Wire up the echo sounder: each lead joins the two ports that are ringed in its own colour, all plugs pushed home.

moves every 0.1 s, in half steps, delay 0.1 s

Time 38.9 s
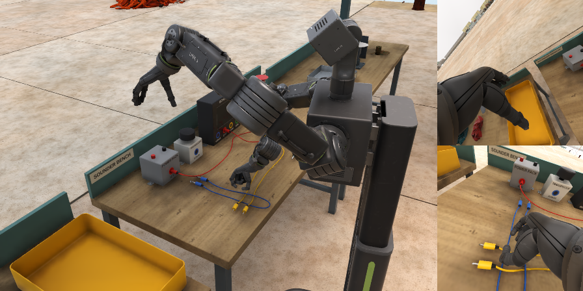C530 R515726553484591461422513561014t514521591i514558591m505537562r492534555l482532550e563664625 L455608499500600500595500469081t513510603i518411604m503410605r489410602l476412586e518581430

R540522478508464517500
R525514486505476510500
hold
hold
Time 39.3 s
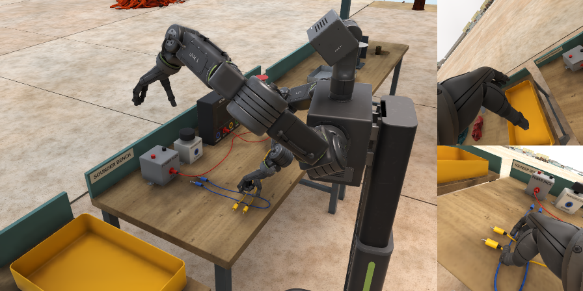C530 R522731549484591462409501542014t514521591i514558591m505537562r492534555l482532550e567667626 L455608499500600500595500469081t513510603i518411604m503410605r489410602l476412586e518581430

hold
hold
R492520479500502500500
R485540460
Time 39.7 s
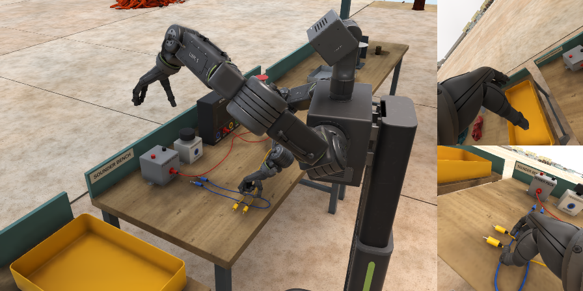C530 R523731549484591462408500540014t514521591i514558591m505537562r492534555l482532550e567668626 L455608499500600500595500469081t513510603i518411604m503410605r489410602l476412586e518581430

R485552460
R490548476499502502500e484530470
R492534493
R491520503
